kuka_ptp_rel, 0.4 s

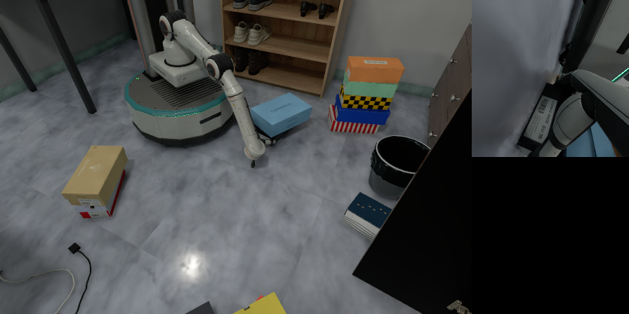R joints -3 99 52 -101 -114 -19, 465 233 38, -16 91 -39, -98 -18 -1, 136, tips 23 -28 168, 29 158 171, 5 161 170, -18 161 166, -40 152 143. Torso joints 6. Base. Camera 1367 -626 1060, -58 43 -70, 61 79 -2

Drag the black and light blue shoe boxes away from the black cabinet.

PTP_REL {A1 0.00, A2 0.04, A3 -0.06, A4 0.02, A5 -0.03, A6 0.04}
SET_base({forward -7.8, left 0.5, turn_left 0.68})
